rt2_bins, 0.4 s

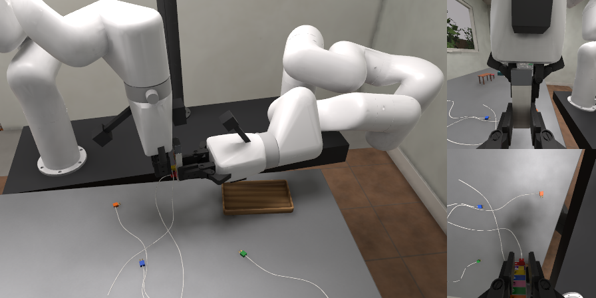R 357 -73 943, 2 3 -100, -100 -9 -2, 21. L 358 -20 919, 9 -100 0, -100 -9 0, 24. Camera 931 -78 1420, -76 17 -62, 22 98 0

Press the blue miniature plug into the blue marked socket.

0 144 102 128 127 128 171 194 128 128 128 128 128 128 255
